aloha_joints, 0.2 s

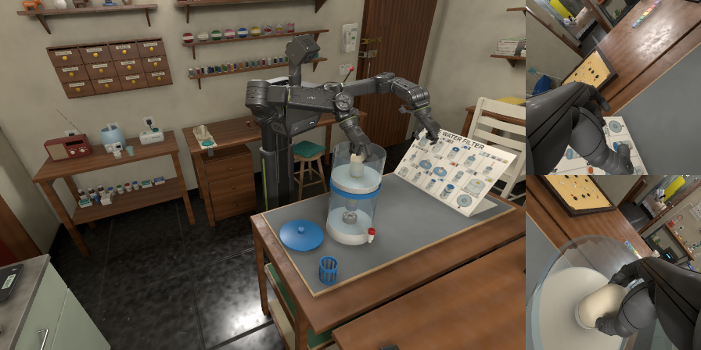R joints 131 40 -124 102 86 -62 66, 570 -179 1113, -3 -1 -100, 100 -8 -3, 42, tips 11 13 104, 20 66 105, 6 69 105, -8 36 47, -18 35 42. L joints 104 47 -101 87 83 -57 30, 631 211 1064, 0 -1 -100, -97 26 0, 34, tips 13 -7 93, 13 -71 93, 5 -37 62, -8 -34 56, -18 -33 50. Torso joints 722. Base. Camera 1044 -946 1570, -70 50 -52, 61 79 -7
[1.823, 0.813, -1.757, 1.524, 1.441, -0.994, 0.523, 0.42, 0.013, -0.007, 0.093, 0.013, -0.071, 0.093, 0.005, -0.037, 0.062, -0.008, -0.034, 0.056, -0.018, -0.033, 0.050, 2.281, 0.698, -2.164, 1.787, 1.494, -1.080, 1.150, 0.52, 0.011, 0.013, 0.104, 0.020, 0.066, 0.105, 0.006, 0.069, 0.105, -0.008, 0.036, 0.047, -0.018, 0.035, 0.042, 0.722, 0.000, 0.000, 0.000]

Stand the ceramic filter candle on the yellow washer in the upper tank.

[1.824, 0.813, -1.757, 1.524, 1.442, -0.995, 0.522, 0.43, 0.013, -0.007, 0.093, 0.013, -0.072, 0.093, 0.005, -0.037, 0.062, -0.008, -0.034, 0.055, -0.018, -0.032, 0.050, 2.302, 0.508, -2.231, 1.711, 1.530, -1.328, 1.694, 0.34, 0.016, 0.045, 0.094, 0.018, 0.049, 0.101, 0.005, 0.051, 0.101, -0.009, 0.036, 0.047, -0.018, 0.035, 0.042, 0.722, 0.000, 0.000, 0.000]
